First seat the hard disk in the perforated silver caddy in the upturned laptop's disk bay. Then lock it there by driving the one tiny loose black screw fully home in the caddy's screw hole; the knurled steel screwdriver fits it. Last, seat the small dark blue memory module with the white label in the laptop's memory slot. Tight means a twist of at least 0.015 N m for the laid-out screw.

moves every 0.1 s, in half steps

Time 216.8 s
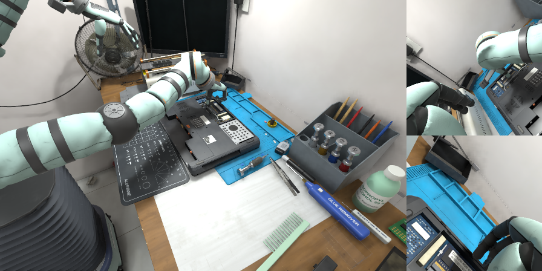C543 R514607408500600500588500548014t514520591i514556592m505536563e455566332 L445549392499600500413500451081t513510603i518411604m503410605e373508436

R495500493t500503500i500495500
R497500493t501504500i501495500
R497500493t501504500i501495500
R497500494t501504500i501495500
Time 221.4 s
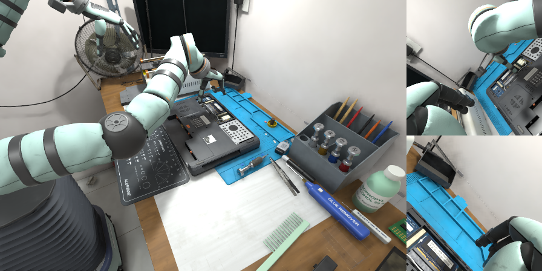C543 R510592398501600500588499548059t513489603i513586605m506536562e463562317 L445549392499600500413500451081t513510603i518411604m503410605e373508436

R464454442
R467454443
R474464458
R483476473
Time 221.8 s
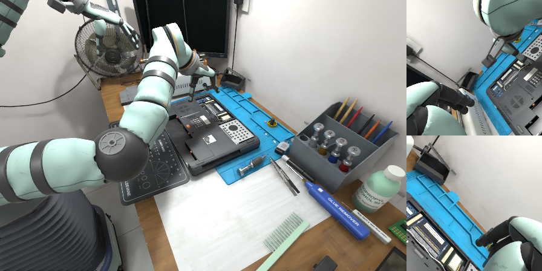C543 R503583387501600500588499548060t513489603i513586605m506536562e467560305 L445549392499600500413500451081t513510603i518411604m503410605e373508436

R489486486
hold
hold
hold
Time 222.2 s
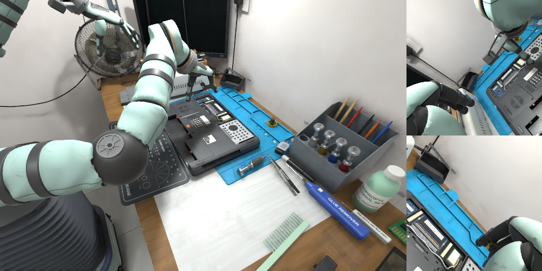C543 R502582385501600500588500548060t513489603i513586605m506536562e467559303 L445549392499600500413500451081t513510603i518411604m503410605e373508436

hold
hold
hold
hold
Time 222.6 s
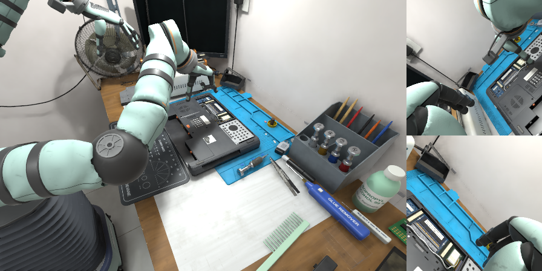C543 R502582385500600500588500548060t513489603i512587605m506536562e467559303 L445549392499600500413500451081t513510603i518411604m503410605e373508436

hold
